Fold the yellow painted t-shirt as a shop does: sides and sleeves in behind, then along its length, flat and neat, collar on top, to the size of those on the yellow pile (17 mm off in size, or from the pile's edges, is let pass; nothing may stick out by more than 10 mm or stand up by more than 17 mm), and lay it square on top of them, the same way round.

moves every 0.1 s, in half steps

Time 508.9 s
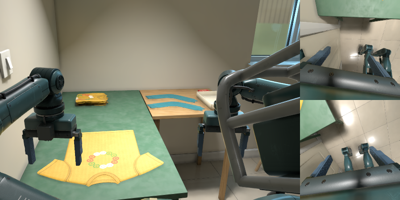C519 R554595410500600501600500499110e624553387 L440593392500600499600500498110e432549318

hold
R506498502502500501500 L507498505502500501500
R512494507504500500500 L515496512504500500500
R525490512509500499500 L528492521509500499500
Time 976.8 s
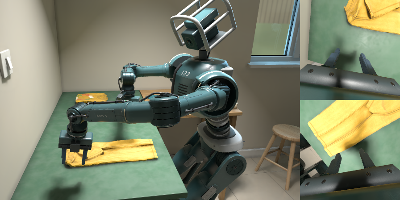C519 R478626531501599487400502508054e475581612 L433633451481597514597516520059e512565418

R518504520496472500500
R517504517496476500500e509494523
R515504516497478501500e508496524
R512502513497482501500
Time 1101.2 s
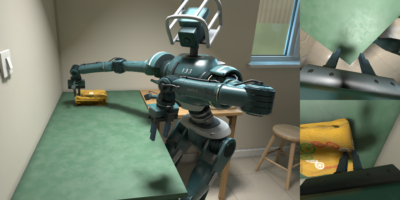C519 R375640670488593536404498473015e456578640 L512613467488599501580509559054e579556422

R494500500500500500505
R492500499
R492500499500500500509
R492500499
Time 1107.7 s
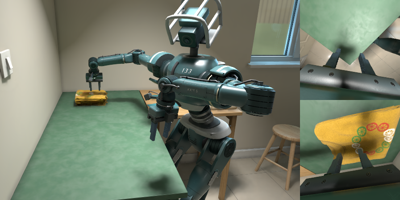C519 R407630674494595532402500482047e484568664 L512613467488599501580509559054e579556422

R477524504
R481524504
R489524502497502501500
R494522500
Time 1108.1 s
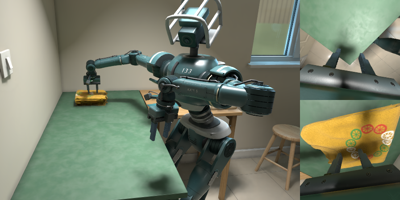C519 R403635674494595530401500483047e480569661 L512613467488599501580509559054e579556422

R498522499500500500500
R500520500
R502516501500500500497
R500510500
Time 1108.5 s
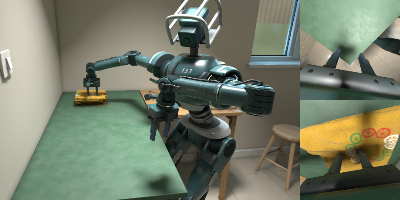C519 R403639674494595530401500483044e479569661 L512613467488599501580509559054e579556422

R500508500
R500508500
hold
hold
R499508502501500498503
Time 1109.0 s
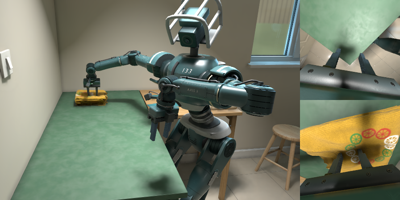C519 R403639674494595530401499483045e479569661 L512613467488599502580509559054e579556422

hold
hold
R500506500500498500497
hold
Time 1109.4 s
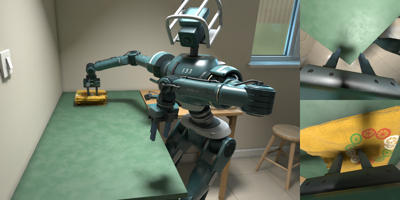C519 R403639674494595531402499483045e479569661 L512613467488599502580509559054e579556422

R501504503
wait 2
R500506504
R500506506501498498503
hold
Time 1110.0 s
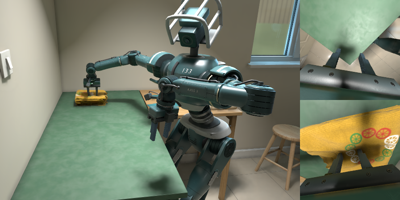C519 R402639674494595530402500482046e479569661 L512613467488599502580509559054e579556422

R500504506501498498500
R502504507501498498497
R502504507
R502504507501498498500
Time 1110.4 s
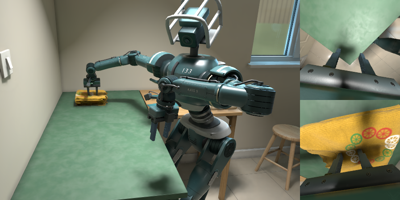C519 R402639675494595530402500481044e479569661 L512613467488599502580509559054e579556422

R502504507
R502504507
hold
hold
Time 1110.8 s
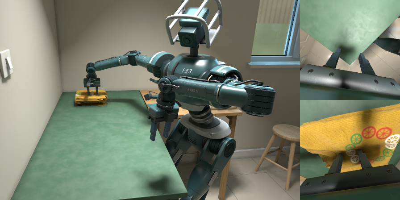C519 R402639676494595530402501480044e479569661 L512613467488599502580509559054e579556422

R500504504500500500503
hold
hold
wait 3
R501500503
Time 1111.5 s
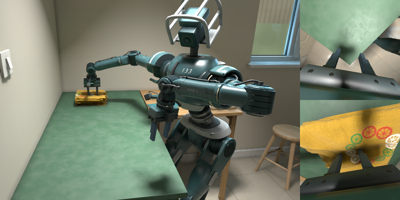C519 R403639676494595530402500480047e479569661 L512613467488599502580509559054e579556422

R501496503
R501490503
R502482501502500501497
R500476500
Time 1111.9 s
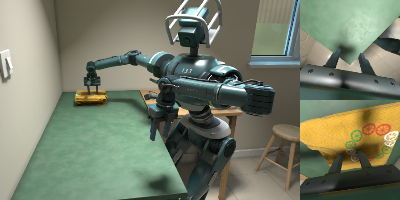C519 R403637676494595531402500480044e480569661 L512613467488599501580509559054e579556422

R501474498500500500504
R506474496
R515474495501500498504e515502510
R523472496e527502513
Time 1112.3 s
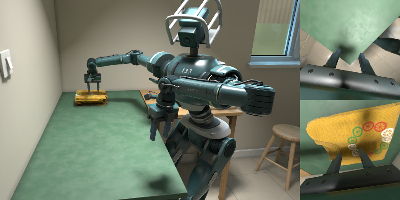C519 R405631675494595531402501480051e482568663 L512613467488599501580509559054e579556422

R527472495502500501503e530502516
R530476494e529498513
R533480493502500501503
R533482493503500499500
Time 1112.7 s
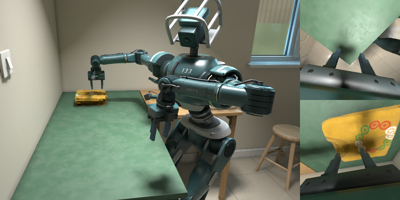C519 R412625674494594532402500480057e489568666 L512613467488599501580509559054e579556422

R532484495503500499503
R532488495
R533488493502500501503
R535488492
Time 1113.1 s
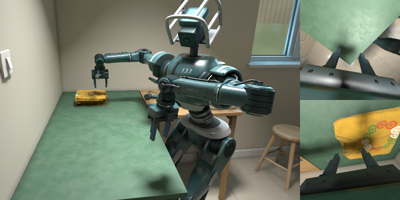C519 R419623673493594534402501479063e495567668 L512613467488599501580509559054e579556422

R537490493503498499503
R538492495503498499500
R536494495502500501503
R534496494502500501500
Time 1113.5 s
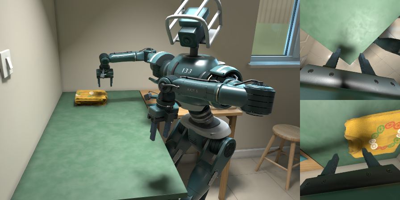C519 R427621671493593536402501479069e503566670 L512613467488599501580509559054e579556422

R533496493503500499500
R526498495
R518500498
R509500499500500500500
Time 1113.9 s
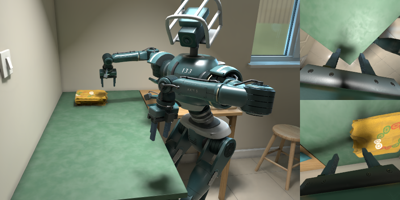C519 R432621671493593537402501479069e508565670 L512613467488599501580509559054e579556422

R503500499
hold
hold
R501500496501502503500
R504500489502506505500
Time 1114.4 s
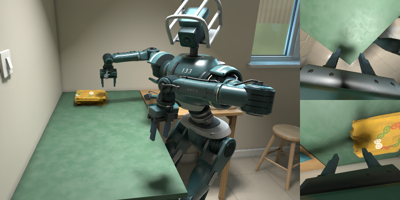C519 R432621670492592537402500480069e508565670 L512613467488599501580509559054e579556422

R506502479504510506500
R508502473505512508500
R510504469506512511500e500508500
R512504468508514514500
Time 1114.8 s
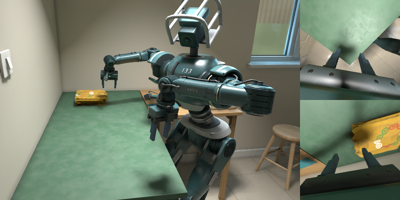C519 R434621664489590542401494489069e509565671 L512613467488599501580509559054e579556422

R511504466508514514500
R510506468506514513500
R510506468506514513500
R510508468506514513500
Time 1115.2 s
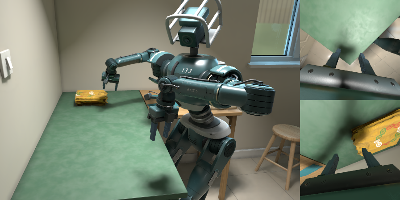C519 R437622657485587548401484499069e508565671 L512613467488599501580509559054e579556422

R510508468505514515500
R510508468505514515500
R510510468505514515500
R510514468505512515500
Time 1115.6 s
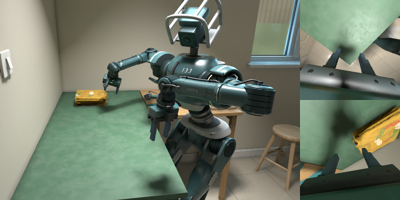C519 R439624650481583553404473508069e505565670 L512613467488599501580509559054e579556422

R510516469502512516500
R511516470502512516500e484508498
R511518470504512517500e476510495
R509520471504512517500
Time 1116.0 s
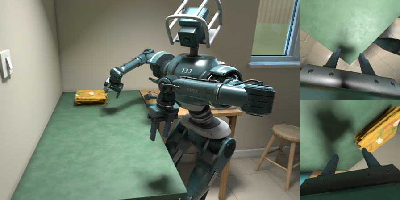C519 R441628643476579557409461516069e501566669 L512613467488599501580509559054e579556422

R508520473503512514500
R509518476501510513500
R507514481500506511500
R504510489502504507500
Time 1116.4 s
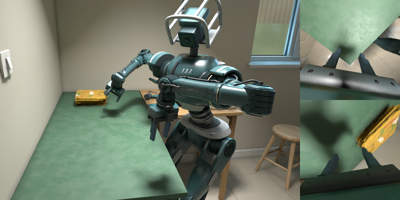C519 R443631639473576560415452521069e495567668 L512613467488599501580509559054e579556422

R500504494
hold
R500500500
hold
R500500500
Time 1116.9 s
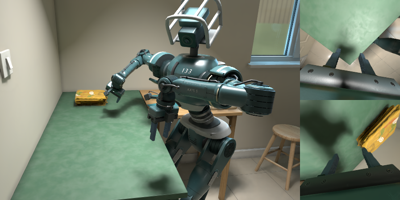C519 R443632638473575560415452521069e494567667 L512613467488599501580509559054e579556422

R500494496498500499500
R499486491495500496500
R497478486494500493500
R495470481492500493500
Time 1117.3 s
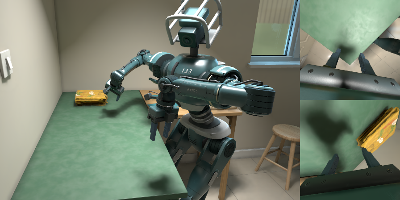C519 R443628636475578557413455523069e494568668 L512613467488599501580509559054e579556422

R493468478493500491500
R495468479491500490500
R495468479491500490500
R495466479493502491500
